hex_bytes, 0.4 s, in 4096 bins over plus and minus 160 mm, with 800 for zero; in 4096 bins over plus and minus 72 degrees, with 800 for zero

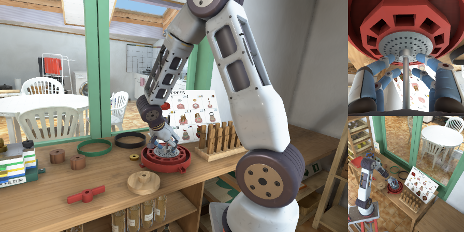R 0 363 801, 29 78 56, -89 0 46, 44, tips 18 -31 146, 18 29 146, -18 20 144, -18 -20 144. Camera 437, 2 28 96, 100 -7 0

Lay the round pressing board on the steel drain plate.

A1F7E054680080080064A8007768088008868028008DA806800726806
